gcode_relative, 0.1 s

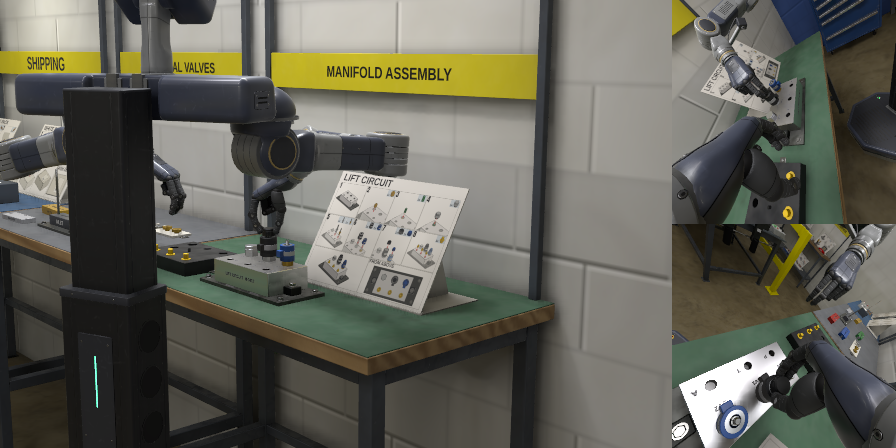R 480 26 146, 0 -1 -100, -13 99 -1, 24, tips 15 27 125, 23 65 125, 6 67 125, -10 42 58, -22 41 52. L 433 307 180, 0 0 -100, -12 99 0, 50, tips 15 -14 125, 24 -79 125, 7 -79 125, -10 -40 66, -22 -39 60. Base. Camera -1443 -1137 571, 88 45 -18, 45 -89 0

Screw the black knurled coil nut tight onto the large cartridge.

T1 G91 G1 X0.2 Y-0.4 Z0.0 A0.0 B-0.4 C-7.8 S9.4
T2 G91 G1 X0.0 Y0.0 Z0.0 A0.0 B0.0 C0.0 S50.2
